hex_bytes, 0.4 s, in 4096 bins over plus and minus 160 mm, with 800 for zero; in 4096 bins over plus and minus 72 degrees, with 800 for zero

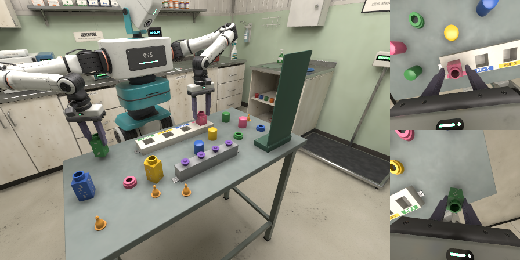R -422 407 645, 0 99 12, -100 0 -1, 43. L 22 400 874, 0 100 0, -87 0 -49, 66. Base. Camera 485, -2 49 87, 100 3 0

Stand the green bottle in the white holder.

6B645369D7D47FF68EBE59A38FC5197DC80F5709C7800800800
